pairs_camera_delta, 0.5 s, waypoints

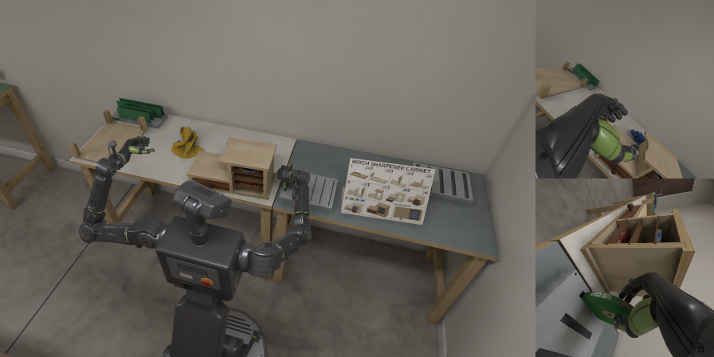R 101 -10 1977, 20 1 98, -96 -21 20, 30, tips 15 24 124, 24 70 125, 7 70 125, -10 40 66, -21 39 60. L -529 -148 1633, 85 -13 51, 47 64 -60, 60, tips 15 -10 124, 21 -85 126, 4 -84 126, -13 -85 122, -28 -87 109. Base. Camera 1528, 1 -70 -71

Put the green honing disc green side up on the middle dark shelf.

R: position x=+2 y=+0 z=+12 rotation rx=+0.1 ry=+0.1 rz=+0.0 grip=-5 thumb thumb_x=+0 thumb_y=+4 thumb_z=+0 index index_x=+0 index_y=-4 index_z=+0 middle middle_x=+0 middle_y=-5 middle_z=+0 ring ring_x=+0 ring_y=+0 ring_z=+0 little little_x=+0 little_y=+0 little_z=+0 | L: position x=+0 y=+0 z=-1 rotation rx=+0.1 ry=+0.0 rz=+0.0 grip=+1 thumb thumb_x=+0 thumb_y=+0 thumb_z=+0 middle middle_x=+0 middle_y=-1 middle_z=+0 ring ring_x=+0 ring_y=+0 ring_z=+0 little little_x=+0 little_y=+0 little_z=+0 | base forward=+0 left=+0 turn_left=+0.0
